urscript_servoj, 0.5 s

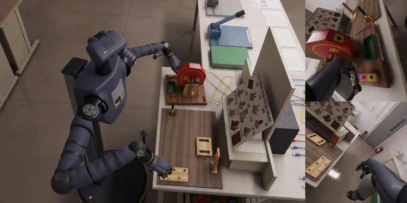R joints 73 82 -67 131 71 -66 37, 449 -292 324, 0 0 -100, 97 25 0, 46, tips 15 5 125, 15 88 125, 6 44 74, -10 40 66, -21 39 59. L joints -32 48 49 66 95 -71 -105, 261 693 74, 20 23 -95, -77 64 0, 2, tips 18 -34 106, 18 -58 108, 7 -44 64, -10 -42 57, -22 -41 52. Torso joints 755. Base. Camera 620 -975 1535, -21 66 -73, 95 32 2
servoj([1.2738, 1.4373, -1.1683, 2.2814, 1.2437, -1.1462, 0.6439]) # right
rq_move(133) # right
set_thumb([0.015, 0.005, 0.125]) # right
set_index([0.015, 0.088, 0.125]) # right
set_middle([0.006, 0.044, 0.074]) # right
set_ring([-0.010, 0.040, 0.066]) # right
set_little([-0.021, 0.039, 0.059]) # right
servoj([-0.5655, 0.8367, 0.8584, 1.1532, 1.6576, -1.2403, -1.8375]) # left
rq_move(249) # left
set_thumb([0.018, -0.034, 0.106]) # left
set_index([0.018, -0.058, 0.108]) # left
set_middle([0.007, -0.044, 0.064]) # left
set_ring([-0.010, -0.042, 0.057]) # left
set_little([-0.022, -0.041, 0.052]) # left
set_torso([0.755])
set_base([0.000, 0.000, 0.0000])

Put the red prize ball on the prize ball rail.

servoj([1.2739, 1.4364, -1.1683, 2.2809, 1.2437, -1.1470, 0.6439]) # right
rq_move(132) # right
servoj([-0.5158, 0.8396, 0.8146, 1.0978, 1.6501, -1.2243, -1.8843]) # left
rq_move(254) # left
set_thumb([0.018, -0.036, 0.105]) # left
set_index([0.019, -0.055, 0.106]) # left
set_middle([0.007, -0.045, 0.064]) # left
set_ring([-0.010, -0.043, 0.057]) # left
set_little([-0.021, -0.041, 0.052]) # left
set_base([0.000, 0.000, -0.0004])
